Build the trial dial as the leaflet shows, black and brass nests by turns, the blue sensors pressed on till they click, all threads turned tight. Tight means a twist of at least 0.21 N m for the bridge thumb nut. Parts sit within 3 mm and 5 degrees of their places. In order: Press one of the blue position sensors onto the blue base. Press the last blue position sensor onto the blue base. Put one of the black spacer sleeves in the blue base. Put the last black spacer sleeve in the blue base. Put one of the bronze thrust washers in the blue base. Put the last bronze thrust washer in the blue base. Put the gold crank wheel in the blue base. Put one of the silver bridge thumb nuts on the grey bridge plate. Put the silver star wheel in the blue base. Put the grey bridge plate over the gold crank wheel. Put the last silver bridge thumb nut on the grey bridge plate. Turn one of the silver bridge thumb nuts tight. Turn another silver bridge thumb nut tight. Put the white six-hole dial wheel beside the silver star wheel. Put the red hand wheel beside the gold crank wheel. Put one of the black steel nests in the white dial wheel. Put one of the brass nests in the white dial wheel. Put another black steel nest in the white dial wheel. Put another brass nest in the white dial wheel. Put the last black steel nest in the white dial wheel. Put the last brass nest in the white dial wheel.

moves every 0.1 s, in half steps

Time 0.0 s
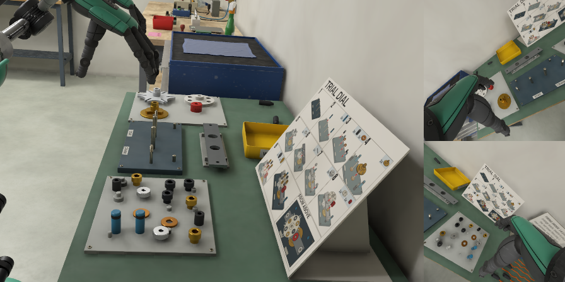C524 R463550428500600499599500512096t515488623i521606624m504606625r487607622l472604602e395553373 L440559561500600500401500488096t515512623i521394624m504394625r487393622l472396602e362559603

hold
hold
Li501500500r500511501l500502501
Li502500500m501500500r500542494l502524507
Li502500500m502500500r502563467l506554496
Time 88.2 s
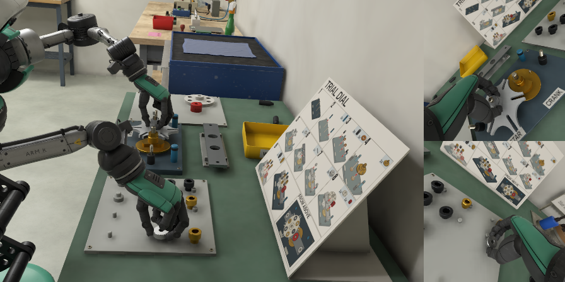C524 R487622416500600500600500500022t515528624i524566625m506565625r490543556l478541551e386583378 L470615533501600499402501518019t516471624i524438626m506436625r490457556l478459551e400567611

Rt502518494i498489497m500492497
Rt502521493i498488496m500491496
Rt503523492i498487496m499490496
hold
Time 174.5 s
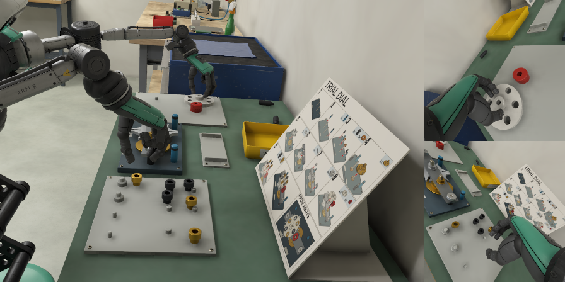C524 R474593437500600501586500551029t515525625i524569626m506569626r490540566l479539560e387571379 L500618626500600501410499544036t515479624i524428625m506428625r490460566l479461559e401573611

L499514498t500496500i500505500m500504500
L500504500t500501500i500505500m500504500
Li500501500m500504500
Lt500496499i500502499m501500500
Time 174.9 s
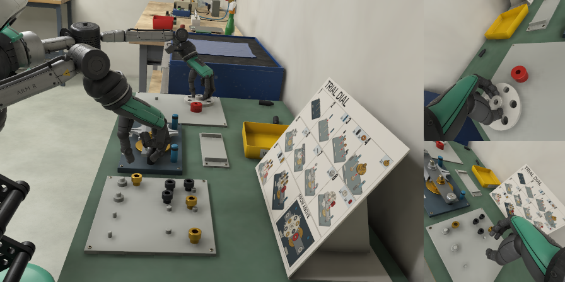C524 R474593436500600501586499551029t515525625i524569626m506569626r490540566l479539560e387571379 L500621626500600501410499544029t515477624i524433625m506433625r490460566l479461559e401574611

Lt501485497i499505499m500503499r500500498l500500498
Lt502477494i499510497m500507497r500500497l501500497
Lt502476493i498512497m499510496r500500497
Lt502477493i498513496m500511496r500500497l501499497
Lt502477493r500500497
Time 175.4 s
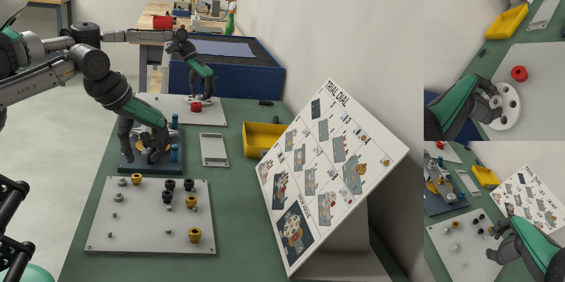C524 R474593437500600501586500551029t515525625i524569626m506569626r490540566l479539560e387571379 L500621626500600501410499544025t515474624i523434625m506433625r490460563l479461556e401574611

Lm500511496r500500497l500500498
L500498500r500500497l500500498
L499488498
L497474497r500499497l500499498
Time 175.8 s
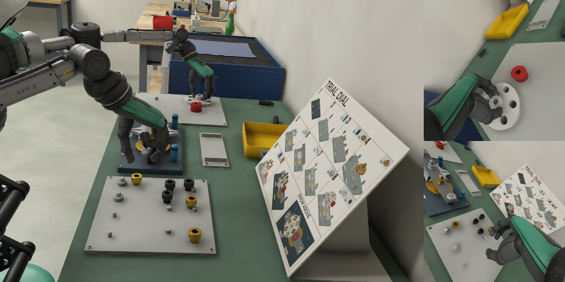C524 R474593437500600501586500551029t515525625i524569626m506569626r490540566l479539560e387571379 L500621626499600501410499544025t515474624i523434625m506433625r490460559l479460553e401574611

L494452487e488472504
Re498494501 L489434470
L482430445r500499499l500499499
L475436425500498500500
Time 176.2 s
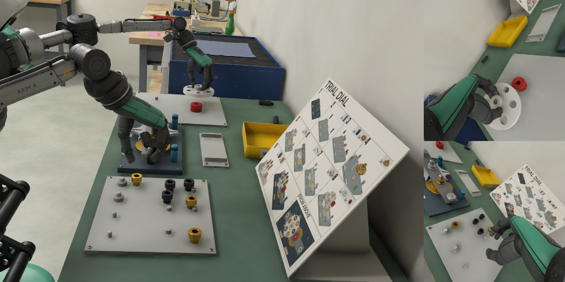C524 R474592437500600501586499551029t515525625i524569626m506569626r490540566l479539560e387570379 L498609619500600501410499544025t515474624i523434625m506433625r490459557l478459552e396567614

L469454411
L468466407r499499499
L468478403
L468484400498500501500e474484509
